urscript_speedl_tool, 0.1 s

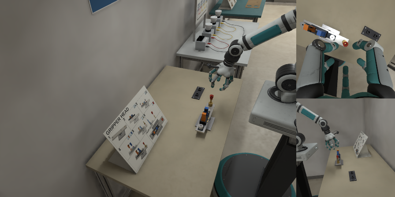R 355 755 996, -22 97 11, 83 13 55, 70, tips 0 -43 146, 40 -13 146, 25 35 147, -25 35 146, -41 -13 146. Base. Camera 1004, -6 64 77, 100 9 0

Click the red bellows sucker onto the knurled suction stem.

halt
